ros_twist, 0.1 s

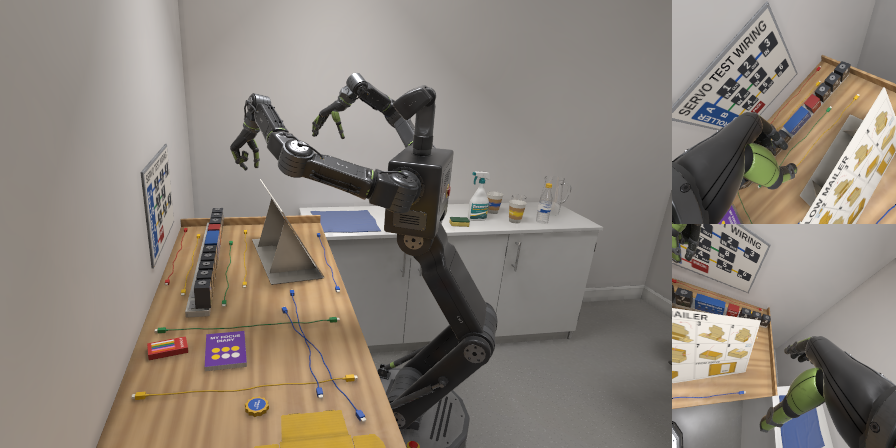R 428 -194 454, 0 0 -100, 100 0 0, 96, tips 15 -12 123, 21 106 124, 4 106 125, -13 107 122, -28 104 102. L 594 128 381, -24 -17 -96, -94 -20 27, 13, tips 15 -27 124, 15 -66 125, 6 -44 75, -10 -40 66, -22 -39 59. Base. Camera -248 1558 781, 32 -88 -35, -94 -35 3

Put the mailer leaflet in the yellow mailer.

right_twist: {linear: {x: 0.000, y: 0.000, z: 0.000}, angular: {x: 0.00, y: 0.00, z: 0.00}}
right_gripper: {position: 0.096}
right_thumb: {thumb_x: 0.000, thumb_y: 0.000, thumb_z: 0.000}
right_index: {index_x: 0.000, index_y: 0.000, index_z: 0.000}
right_middle: {middle_x: 0.000, middle_y: 0.000, middle_z: 0.000}
right_ring: {ring_x: 0.000, ring_y: 0.000, ring_z: 0.000}
right_little: {little_x: 0.000, little_y: 0.000, little_z: 0.000}
left_twist: {linear: {x: -0.004, y: -0.116, z: -0.095}, angular: {x: 0.00, y: 0.45, z: 0.36}}
left_gripper: {position: 0.013}
left_thumb: {thumb_x: 0.000, thumb_y: 0.000, thumb_z: 0.000}
left_index: {index_x: 0.000, index_y: 0.000, index_z: 0.000}
left_middle: {middle_x: 0.000, middle_y: 0.000, middle_z: 0.000}
left_ring: {ring_x: 0.000, ring_y: 0.000, ring_z: 0.000}
left_little: {little_x: 0.000, little_y: 0.000, little_z: 0.000}
cmd_vel: {linear: {x: 0.000, y: 0.000}, angular: {z: 0.00}}
